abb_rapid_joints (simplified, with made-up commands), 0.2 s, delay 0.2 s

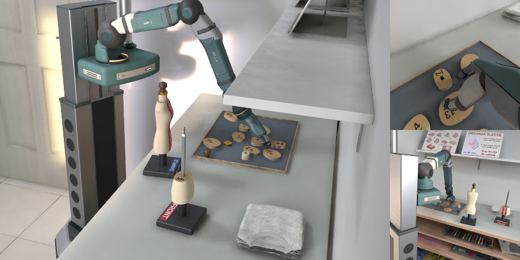R joints -26 64 92 -13 74, 620 320 33, 5 67 -74, 83 -44 -34, 29, tips 15 16 124, 15 77 126, 6 43 74. Torso joints 730. Base. Camera 1542 -1178 861, -60 68 -42, 74 67 3
MoveAbsJ [-26.5,64.2,92.0,-13.2,73.6], v10, fine, tool0;
g_MoveTo 29.1;
Set_thumb [14.8,16.1,124.4];
Set_index [15.0,76.9,125.5];
Set_middle [6.2,43.5,73.9];
Set_torso [729.9];
Set_base [0.0,0.0,0.0];

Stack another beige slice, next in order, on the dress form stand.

MoveAbsJ [-27.4,65.0,90.7,-12.8,73.6], v50, fine, tool0;
g_MoveTo 28.9;
Set_thumb [14.7,16.4,124.4];
Set_index [14.9,77.1,125.5];
Set_middle [6.2,43.8,73.2];
